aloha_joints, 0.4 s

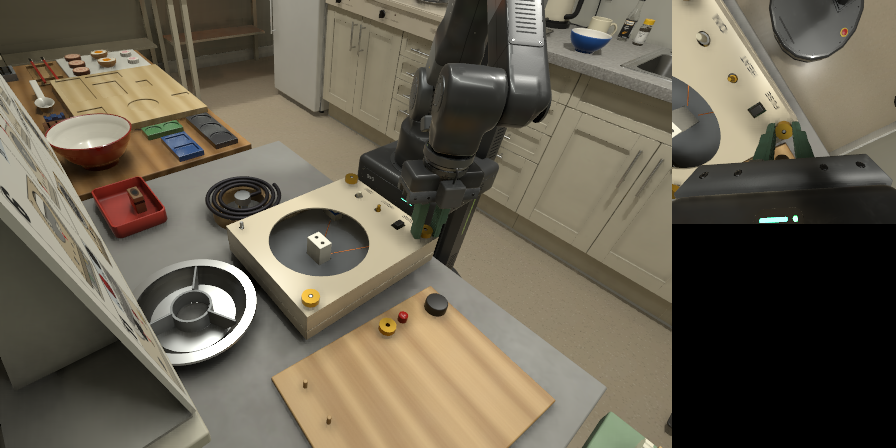R joints -46 26 99 0 55 165, 391 254 933, 0 0 -100, -88 47 0, 22. Torso joints 415. Base. Camera 841 507 1345, -53 -55 -65, -76 65 8
[-0.811, 0.455, 1.724, -0.002, 0.961, 2.872, 0.20, 0.415, 0.000, 0.000, 0.000]

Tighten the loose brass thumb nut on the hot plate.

[-0.812, 0.454, 1.725, -0.002, 0.963, 2.912, 0.34, 0.415, 0.000, 0.000, 0.000]
